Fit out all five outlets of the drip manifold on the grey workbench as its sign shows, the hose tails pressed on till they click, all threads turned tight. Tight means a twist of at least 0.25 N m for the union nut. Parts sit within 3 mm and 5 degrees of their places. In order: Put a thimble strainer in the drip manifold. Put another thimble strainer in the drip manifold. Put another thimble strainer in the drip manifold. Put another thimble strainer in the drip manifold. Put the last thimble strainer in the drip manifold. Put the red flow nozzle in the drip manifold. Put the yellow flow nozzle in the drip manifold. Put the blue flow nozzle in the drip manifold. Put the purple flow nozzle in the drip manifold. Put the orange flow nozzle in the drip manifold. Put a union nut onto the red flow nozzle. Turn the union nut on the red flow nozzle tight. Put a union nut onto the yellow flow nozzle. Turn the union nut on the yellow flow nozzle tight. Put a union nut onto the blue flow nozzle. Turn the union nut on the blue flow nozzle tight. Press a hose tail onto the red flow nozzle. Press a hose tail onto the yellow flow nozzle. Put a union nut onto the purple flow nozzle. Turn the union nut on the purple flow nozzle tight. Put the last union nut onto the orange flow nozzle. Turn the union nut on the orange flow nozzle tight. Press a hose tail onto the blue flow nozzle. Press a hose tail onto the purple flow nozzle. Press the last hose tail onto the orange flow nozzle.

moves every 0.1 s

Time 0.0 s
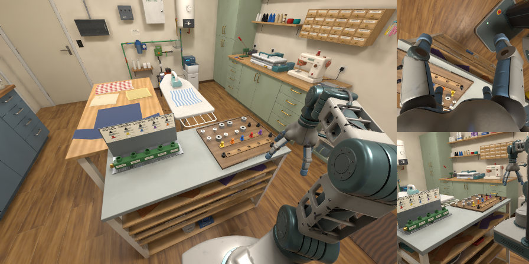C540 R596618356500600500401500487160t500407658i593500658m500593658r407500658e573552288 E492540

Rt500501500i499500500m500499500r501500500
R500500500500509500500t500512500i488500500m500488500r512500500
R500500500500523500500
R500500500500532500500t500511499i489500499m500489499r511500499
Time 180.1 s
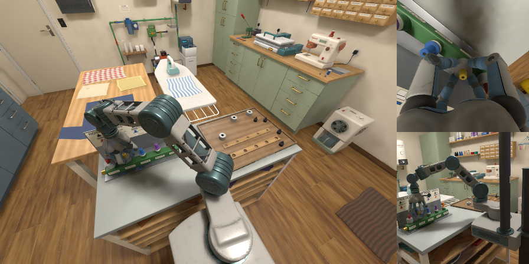C546 R409651356500600500402500482035t500473656i528500656m500527657r474500657e473566331 E477546

R500501500500556500500
R500501500500556499500
R500501500500557499500
R500501500500557500500
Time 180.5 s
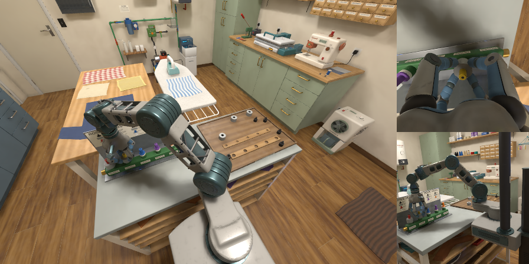C546 R409651356500600500420500560035t500473656i528500656m500527657r474500657e473565330 E477546

R500501500500557500500
R500501500500556500500
R499501500500556500500
R499501500500556500500
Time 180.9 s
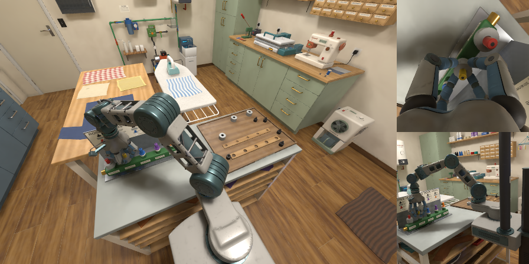C546 R409651356500600500488500599035t500473656i528500656m500527657r474500657e472564329 E477546

R499501500500557500500e499500499
R499501500500557500500
R499501500500556500500t500509497i484500493m500483493r516500493
R499501500500556500500t500503499i494500498m500494498r506500498
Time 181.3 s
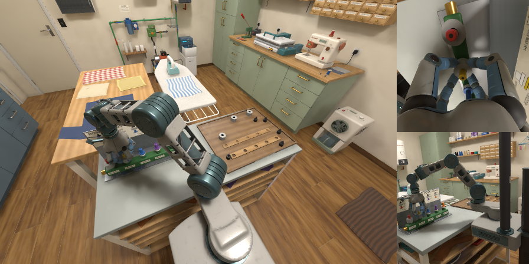C546 R409651356500600500564500577035t500473657i528500656m500527657r473500657e471563328 E477546

R499501500500553500500t500499500i501500500m500501500r499500500
R499501500500534500500t500497500i503500500m500503500r497500500
R499501500500509500500t500496500i504500500m500504500r496500500
R500501501500479500500
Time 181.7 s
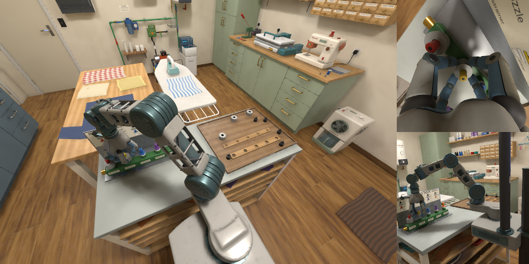C546 R409651356500600500588500547042t500470657i530500657m500530657r470500657e470562327 E477546

R500500501500456500500i501500500
R501499500500445500500t500499500i501500500m500502500r498500500
R500499500500442500500t500498500i502500500m500502500r498500500
R500500500500442500500r498500500
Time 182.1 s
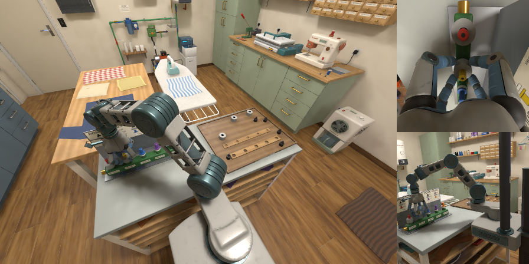C546 R409651356500600500526500597047t500467657i533500657m500533657r467500657e471563328 E477546

R500500500499442500500r498500500
R500500500499442500500m500501500
R500500500500442501500i501500500e505505505
R500500500500443501500
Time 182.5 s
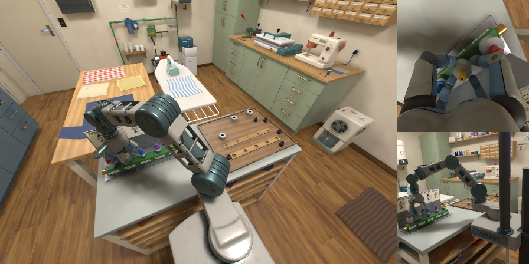C546 R409652356500600500445500584049t500466657i534500657m500534657r466500657e472565330 E477546

R501500501500443500500
R500500500500442500500
R500500500500442500500
R501499500500442500500
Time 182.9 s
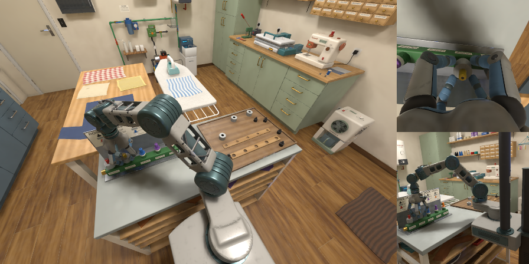C546 R409652356500600500401500516049t500466657i534500657m500534657r466500657e473566330 E477546

R500500500500442500500
R499500500500443500500
R500500500500443500500
R500500500500442500500
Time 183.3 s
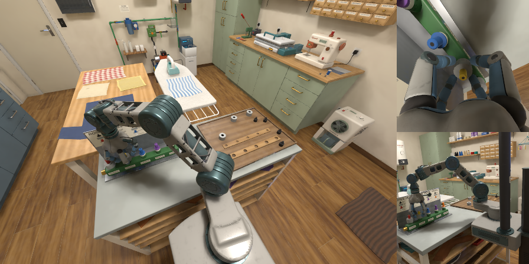C546 R409652356500600500415500447049t500466657i534500657m500534657r466500657e473567331 E477546

R500500500500442500500
R500500500500442500500
R501500500500442500500t500503500i497500500m500496500r504500500e503505502
R501500499500442500500
